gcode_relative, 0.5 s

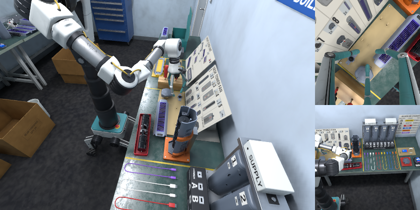R 562 -28 127, 17 -18 -97, -97 -21 -13, 56, tips 0 -35 199, 30 17 199, -29 17 200. Base. Camera 500 -735 754, -5 67 -74, 99 12 4

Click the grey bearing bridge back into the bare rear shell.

G91 G1 X36.1 Y59.7 Z-43.2 A7.9 B9.7 C-8.8 S55.6
